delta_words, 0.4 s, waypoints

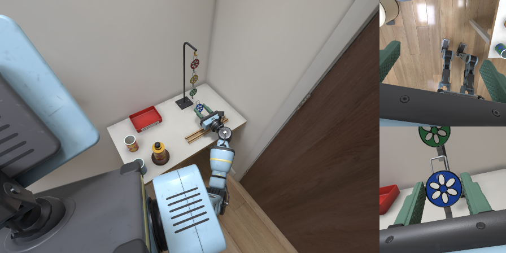R 74 702 628, -57 -4 82, 82 0 57, 49. L -609 317 300, 0 100 0, 94 0 33, 110. Base. Camera 808, 2 81 58, 100 -2 0

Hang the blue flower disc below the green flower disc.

R left 2 away 3 tipaway 1 tipleft 1 close 6 L right 0 B500500500
